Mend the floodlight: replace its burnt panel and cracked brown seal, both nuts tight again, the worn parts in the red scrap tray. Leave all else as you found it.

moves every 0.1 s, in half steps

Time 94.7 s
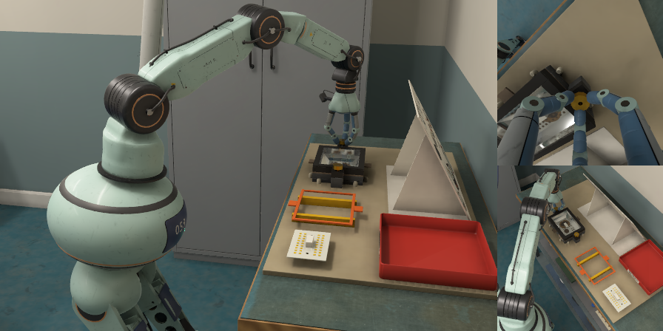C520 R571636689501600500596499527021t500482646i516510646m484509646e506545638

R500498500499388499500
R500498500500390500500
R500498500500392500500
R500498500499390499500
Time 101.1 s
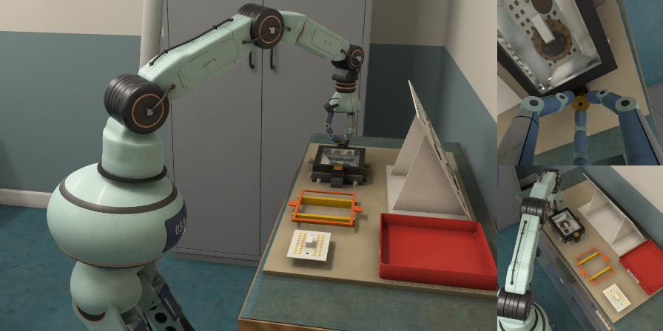C520 R571636689501600500456500590021t500482646i516510645m484510646e505545638

R500500500499390499500
R500500500499392499500
R500500500499390499500
R500500500499388499500
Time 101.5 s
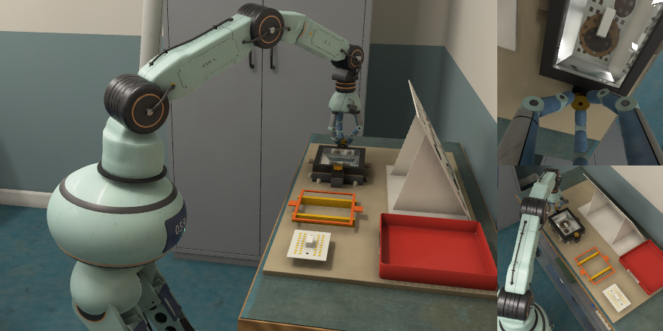C520 R571636689501600500404501529021t500482646i516510645m484510646e505545638

R499500499497388500500
R499498499499398501500
R500494500500434500500
R499488499
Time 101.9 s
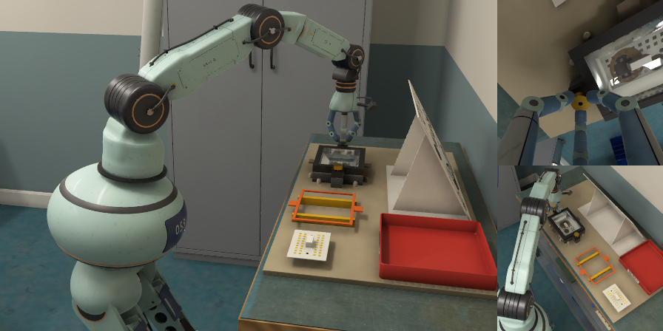C520 R571636689500600500408500461021t500482646i516509645m484510646e505545638

Rt500520490m523484484
R500496500500500500500
hold
hold
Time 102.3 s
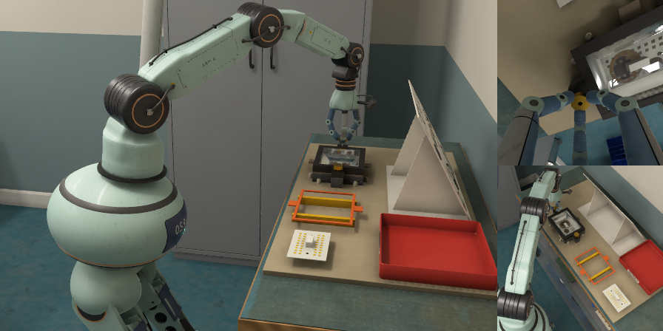C520 R571634689501600500408501460021t500482646i516509645m484509646e505544638

R497486497500506500500
R494476489503516497500
R482478465510536490500i477486485m525487484
R469488438518554482500
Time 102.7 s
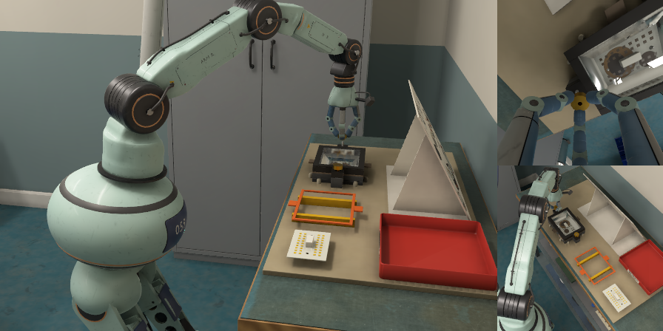C520 R569631686504600503404505473021t500482646i516509645m484509646e502536634

R459492422527570476500
R455494418535580473500
R457496424538580479500
R462498431538578487500
